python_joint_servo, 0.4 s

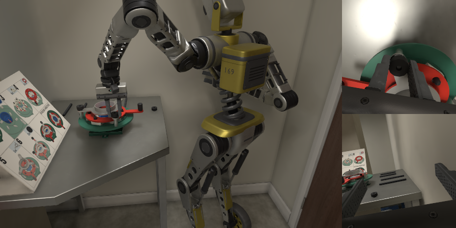R joints -46 -3 13 136 -67 63 -100, 256 -110 138, 60 76 24, 78 -63 5, 110. L joints 33 135 -65 133 -73 50 154, 178 460 111, 0 0 -100, 46 89 0, 29. Torso joints 432. Base. Camera -626 771 514, 72 -53 -44, -59 -80 -1
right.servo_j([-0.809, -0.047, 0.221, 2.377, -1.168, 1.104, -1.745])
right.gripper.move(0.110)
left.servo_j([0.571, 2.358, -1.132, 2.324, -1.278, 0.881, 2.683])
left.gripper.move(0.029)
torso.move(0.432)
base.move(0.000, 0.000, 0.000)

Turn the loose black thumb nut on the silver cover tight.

right.servo_j([-0.808, -0.048, 0.223, 2.373, -1.165, 1.106, -1.747])
left.servo_j([0.688, 2.319, -1.175, 2.327, -1.333, 0.969, 1.839])
left.gripper.move(0.000)
torso.move(0.433)
